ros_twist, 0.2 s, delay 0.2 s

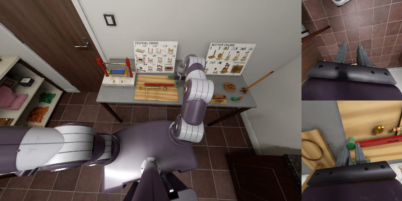R 514 -374 99, 0 1 -100, 25 97 1, 23. L 77 465 280, 0 1 -100, -82 57 1, 33. Base. Camera 4 -13 856, 45 -10 -89, -21 -98 0

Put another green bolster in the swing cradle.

right_twist: {linear: {x: -0.002, y: 0.001, z: 0.004}, angular: {x: 0.00, y: 0.00, z: 0.00}}
right_gripper: {position: 0.000}
left_twist: {linear: {x: 0.000, y: 0.000, z: 0.000}, angular: {x: 0.00, y: 0.00, z: 0.00}}
left_gripper: {position: 0.033}
cmd_vel: {linear: {x: 0.000, y: 0.000}, angular: {z: 0.00}}
